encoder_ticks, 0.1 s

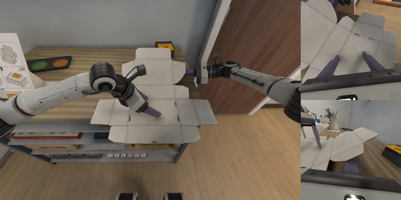R joints 76 31 -98 40 -4 63 -104, 662 -118 866, 25 93 -26, 97 -26 0, 0. L joints 65 34 -70 114 -116 70 16, 466 -2 839, 29 -48 -83, -85 -52 0, 95. Torso joints 276. Base. Head 0 49. Camera 146 0 1242, 66 0 -75, 0 -100 0
2911,2403,934,2506,2002,2760,865,0,2786,2436,1248,3343,725,2840,2233,95,276,0,0,2048,2049,2602

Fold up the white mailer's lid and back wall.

2907,2359,937,2420,2002,2803,867,1,2784,2422,1239,3299,731,2833,2202,95,275,0,0,2048,2050,2601
